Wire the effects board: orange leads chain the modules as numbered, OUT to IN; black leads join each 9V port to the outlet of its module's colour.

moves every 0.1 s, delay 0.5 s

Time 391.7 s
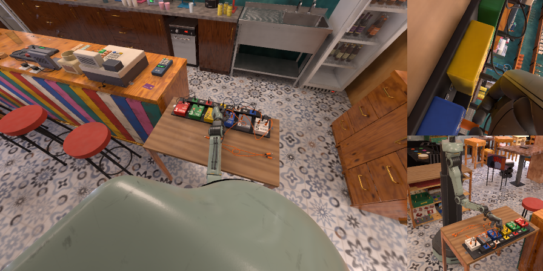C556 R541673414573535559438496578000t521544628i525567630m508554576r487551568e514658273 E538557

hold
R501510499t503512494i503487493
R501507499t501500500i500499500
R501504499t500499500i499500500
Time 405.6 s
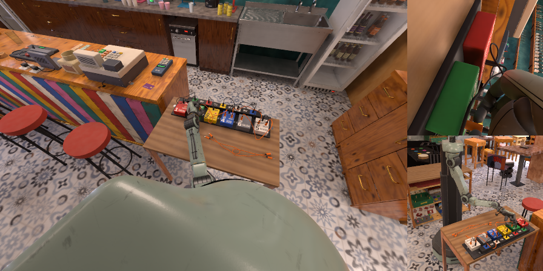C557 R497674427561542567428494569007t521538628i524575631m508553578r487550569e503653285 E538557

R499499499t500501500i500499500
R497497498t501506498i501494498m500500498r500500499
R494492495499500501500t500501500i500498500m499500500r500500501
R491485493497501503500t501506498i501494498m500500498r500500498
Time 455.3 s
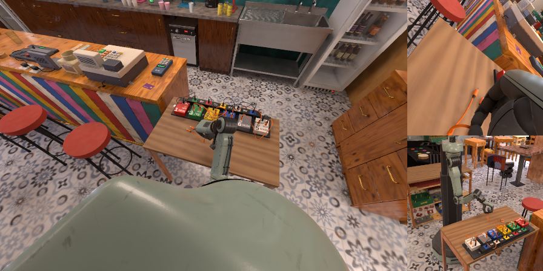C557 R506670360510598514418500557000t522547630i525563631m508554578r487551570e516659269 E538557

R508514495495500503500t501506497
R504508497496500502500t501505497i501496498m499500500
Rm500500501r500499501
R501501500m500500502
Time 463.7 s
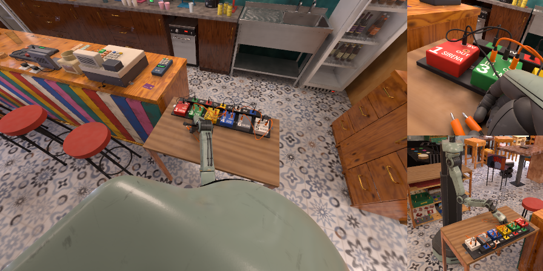C557 R482691394460591506515500599005t522538629i524572631m508552590r487548579e509657276 E538557

Rt500508497i501492496r500500496
Rm500500496
Ri501495498m500500496r500500497
Rt501503499i501497499m500500496r500500497
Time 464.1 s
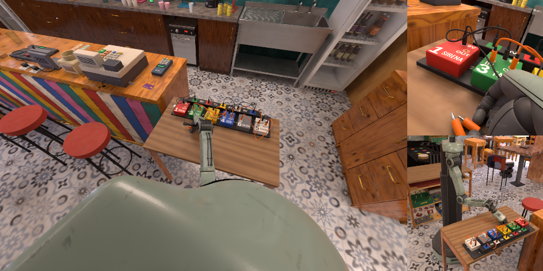C557 R482691394460591506515500599003t522539629i524569631m508552590r487548579e509657276 E538557

Rt501502500m500500496r500500497
Rt501503500i500497499m500500496r500501497
Rm500501497
R500500500r500501498
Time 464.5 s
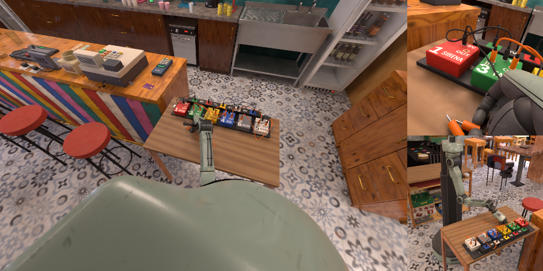C557 R481691394460591506515500599000t522541628i525566630m508552585r487548576e509657276 E538557

R500497500t501504499i501496499m500501499r500501498
R500491500500499500500
R501482502500498498500
R503474504500495494500
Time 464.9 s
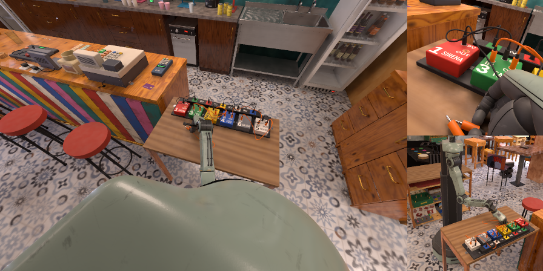C556 R482691394460591506515500599000t522541628i525567630m508552580r487549572e509657276 E538557

R507470509499490488500
R510470513499486482500
R511473516500483477500t500505498i500495497m500500499r500501500
R511477516501481475500t500504499i500496498
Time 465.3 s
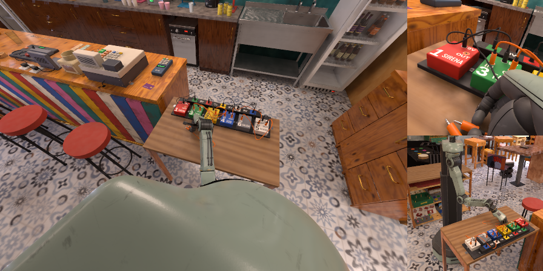C557 R482688394460592506514500599000t522542629i525566631m508553579r487550569e509657276 E538557

R512479515503481475500
R513482514506481476500t501504498
R513483514508481476500t501505498i501495497
R513484513509481477500i501494497m500501499r500500499
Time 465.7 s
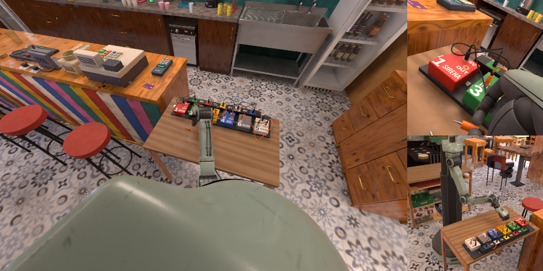C557 R486676398480598501497499600000t522542629i525566631m508553579r487550569e509653286 E538557

R514486513511481478500t501506497i501494496
R515488512513481478500t501507497i501493496m500501499r500500498
R515490511514481479500t501508496i502492495m500500499
R516490511515481480500
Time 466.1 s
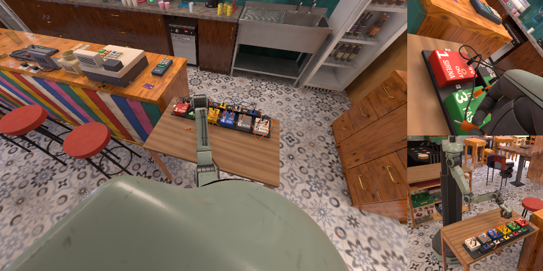C557 R493667405517598507468499595000t522542629i525566631m508553578r487551569e506647296 E538557

R517493511517481482500
R517494512518481483500
R516497511518482485500
R514500509517484488500
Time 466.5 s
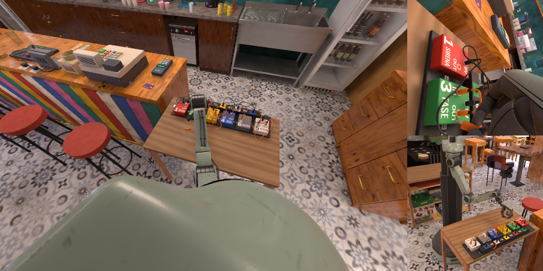C557 R500660412543584533441498581000t522542629i525566631m508554577r487551568e505648295 E538557

R513503507514487491500
R510503506510491494500
R505503504506495497500
R502501501
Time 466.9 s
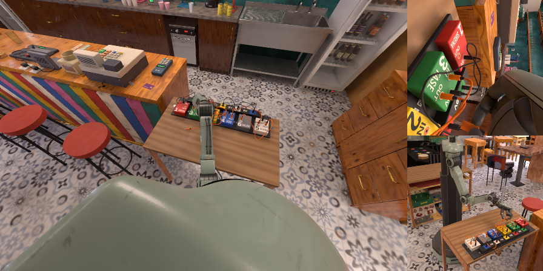C557 R508656419549559565420499560000t522542629i525566631m508554576r487551567e509652288 E538557

R500500500501499499500
hold
hold
R500501500
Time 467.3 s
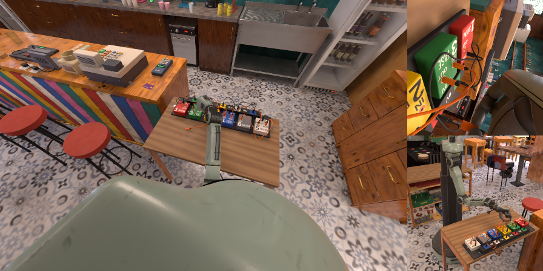C557 R512656423542540582411499546000t522542629i525566631m508554576r487551567e513655282 E538557

R500506499501500501500
R500512499502500501500
R500518499503500501500
R500521499504500502500
R500521498
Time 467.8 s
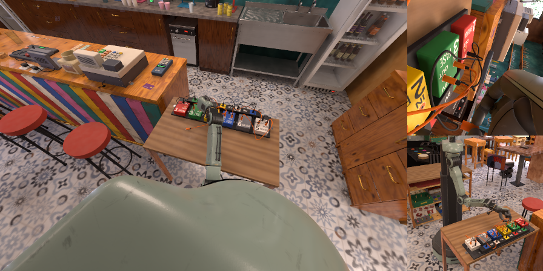C557 R512656423541538583410499545000t522542629i525566631m508554576r487551567e513655281 E538557

R500517499
R500513499
R500511500
R500507500
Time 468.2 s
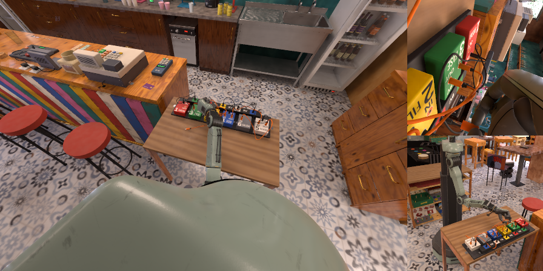C557 R512661423540536584411497545000t522542629i525566631m508554576r487551567e513656279 E538557

R500504500500500500500
hold
hold
hold
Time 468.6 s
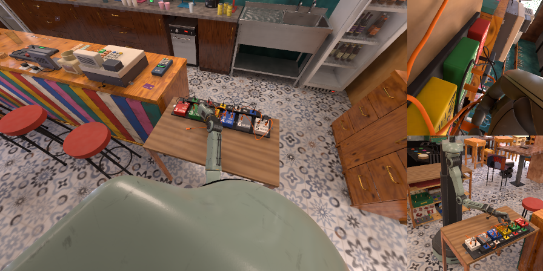C557 R512669422540535585411495544000t522542629i525566631m508554576r487551567e513657277 E538557

hold
hold
Rt502514493i502486492m500500501r500500501
Rt503522488i504479486r500500502
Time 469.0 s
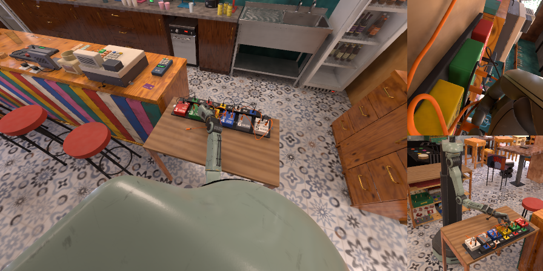C556 R512670422540534585411494545000t522542629i525566631m508554576r487551567e513657276 E538557

R500502500t504526485i504476483r500500501
Ri503475481
R500502500t505526484i505474481m500500499r500500499
R500504501
R500507500
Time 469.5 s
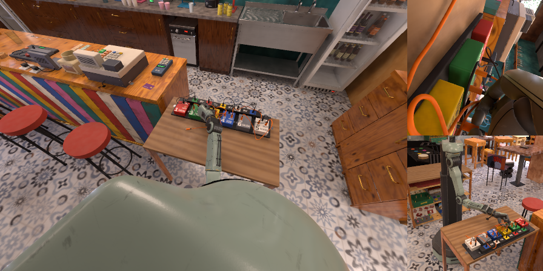C556 R512670422540535585411494545000t522542629i526566631m508554576r487551567e513657276 E538557

R501511500
R501514500
R501515500
R500516499
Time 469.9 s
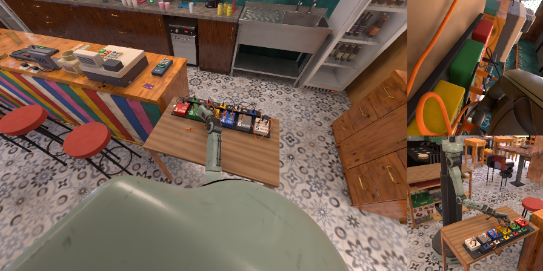C556 R512671422540535585411494545000t520543629i525567632m508554577r487551568e513657276 E538557

R500516499
R501514500
hold
hold
